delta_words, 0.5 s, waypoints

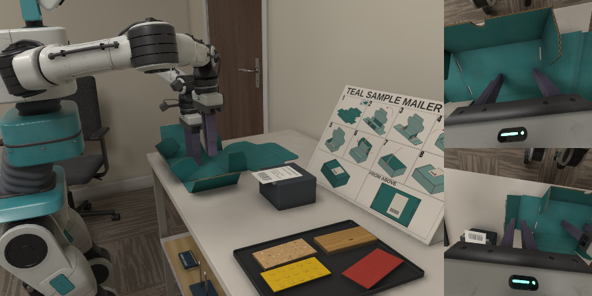R -48 342 978, 2 100 -3, -36 4 93, 17. L -123 448 1201, 1 100 0, -36 0 93, 84. Base. Camera 462, -2 33 95, 100 5 0

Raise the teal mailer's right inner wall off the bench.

R right 15 down 52 near 33 tipaway 7 tipleft 3 open 33 L down 14 tipaway 0 open 1 B500500500
